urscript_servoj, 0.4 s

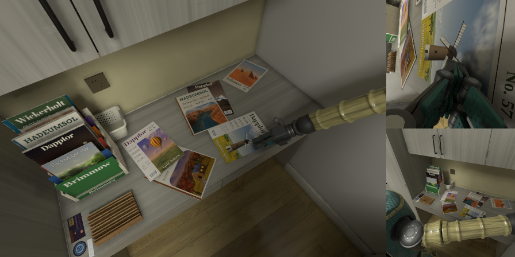R joints 104 58 19 96 34 -37 122, 668 -378 20, 31 79 -53, -19 -50 -85, 0. Torso joints 724. Base. Camera 340 66 909, 52 -20 -83, -46 -89 -7
servoj([1.8236, 1.0089, 0.3395, 1.6741, 0.5965, -0.6400, 2.1335])
rq_move(255)
set_torso([0.724])
set_base([0.000, 0.000, 0.0000])

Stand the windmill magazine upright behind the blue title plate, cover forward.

servoj([1.8505, 1.0419, 0.2987, 1.7001, 0.5751, -0.6438, 2.1218])
set_base([0.000, 0.000, -0.0001])
